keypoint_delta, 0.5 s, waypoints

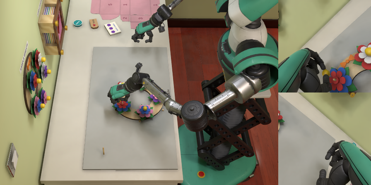R 50 1368 1485, -1 100 0, -100 -1 -1, 16, tips 17 25 106, 17 69 108, 6 43 74, -10 40 66, -21 39 59. L -66 1411 1117, -1 100 -1, 99 1 -11, 6, tips 18 -31 107, 19 -60 109, 6 -43 69, -10 -41 62, -21 -39 56. Base. Camera 1491, 2 77 64, 100 -2 0

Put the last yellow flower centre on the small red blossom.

R500500500495500500504500500t500500500i500500500m500500499r500500500l500500499 L518507504497499501506500500t500498499i500503499m500500500r500500500l500500500 B500500500
